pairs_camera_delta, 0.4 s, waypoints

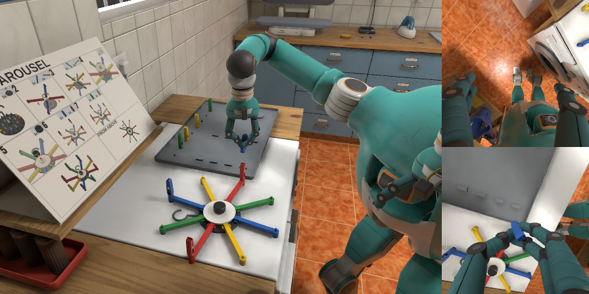R 64 -14 893, 6 81 58, 100 -9 3, 0, tips 0 -6 144, 12 13 147, -12 -1 142. L 328 133 503, 1 84 54, -51 -46 73, 126, tips 0 75 145, 12 -74 147, -12 -74 147. Base. Camera 589, -1 -84 -54

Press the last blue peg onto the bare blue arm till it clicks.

R: position x=+43 y=+56 z=-123 rotation rx=+0.7 ry=-15.0 rz=-11.1 thumb thumb_x=+0 thumb_y=+18 thumb_z=-10 index index_x=+0 index_y=-26 index_z=-13 middle middle_x=+0 middle_y=-9 middle_z=-5 | L: position x=+0 y=+0 z=+0 rotation rx=+0.0 ry=+0.0 rz=+0.1 | base forward=+0 left=+0 turn_left=+0.0
